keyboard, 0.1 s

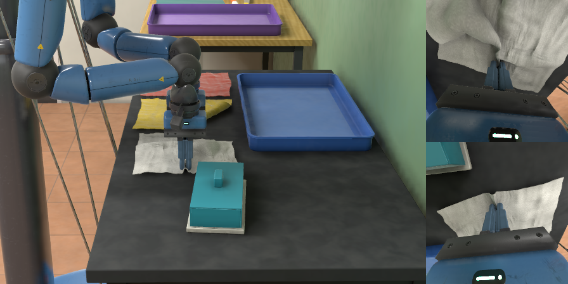R -60 660 1487, 0 100 0, -100 0 -2, 4. L -63 660 1639, 0 100 1, -100 0 -3, 7. Base. Camera 673, 0 38 93, 100 -1 0

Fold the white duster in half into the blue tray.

R> x4 L> x3
